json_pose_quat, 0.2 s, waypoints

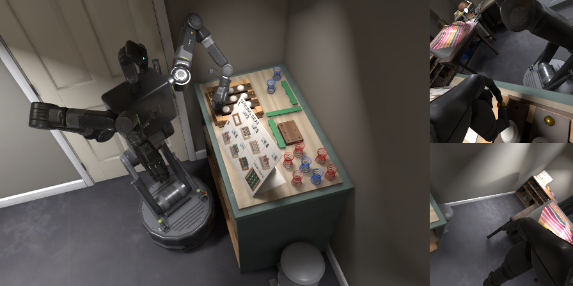R 397 -175 463, 0 0 -100, 100 0 0, 96, tips 15 -12 123, 21 106 124, 4 106 125, -13 107 122, -28 104 102. L 57 412 104, 2 -1 -100, -34 94 -2, 3, tips 18 -35 106, 20 -61 108, 7 -45 62, -10 -42 56, -22 -42 51. Base. Camera 1188 -463 1607, -50 36 -79, 66 75 -8
{"right": {"position": [0.397, -0.175, 0.463], "rotation": [0.001, -0.707, -0.707, 0.000], "gripper": 0.096, "thumb": [0.015, -0.012, 0.123], "index": [0.021, 0.106, 0.124], "middle": [0.004, 0.106, 0.125], "ring": [-0.013, 0.107, 0.122], "little": [-0.028, 0.104, 0.102]}, "left": {"position": [0.057, 0.412, 0.104], "rotation": [0.008, -0.171, 0.985, -0.008], "gripper": 0.003, "thumb": [0.018, -0.035, 0.106], "index": [0.020, -0.061, 0.108], "middle": [0.007, -0.045, 0.062], "ring": [-0.010, -0.042, 0.056], "little": [-0.022, -0.042, 0.051]}, "base": [0.000, 0.000, 0.000]}

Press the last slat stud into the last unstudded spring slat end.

{"right": {"position": [0.398, -0.175, 0.463], "rotation": [0.000, -0.707, -0.707, 0.001]}, "left": {"position": [0.044, 0.407, 0.094], "rotation": [0.002, -0.150, 0.989, -0.008], "gripper": 0.000, "thumb": [0.019, -0.044, 0.101], "index": [0.020, -0.051, 0.102], "middle": [0.007, -0.045, 0.063], "little": [-0.021, -0.041, 0.052]}, "base": [0.000, 0.000, -0.001]}
